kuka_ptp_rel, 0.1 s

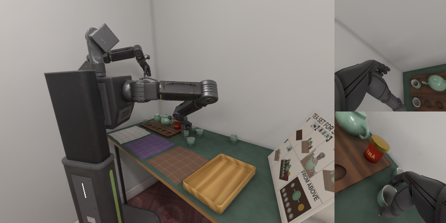R joints 85 78 -122 124 22 -55 94, 427 -338 35, 0 0 -100, 96 -28 0, 54, tips 13 5 105, 20 71 105, 5 72 106, -8 34 55, -18 32 50. L joints 126 12 -99 76 91 -81 65, 568 -18 439, 0 0 -100, -100 0 0, 81, tips 13 10 103, 18 -89 104, 3 -90 105, -11 -90 102, -24 -88 86. Torso joints 689. Base. Camera -581 -550 483, 91 31 -27, 30 -95 -6

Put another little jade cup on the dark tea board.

R: GRIP(46.3)
R: SET_thumb({thumb_x 0.0, thumb_y 1.2, thumb_z 0.0})
R: SET_index({index_x 0.0, index_y -1.6, index_z 0.0})
R: SET_middle({middle_x 0.0, middle_y -1.6, middle_z 0.0})
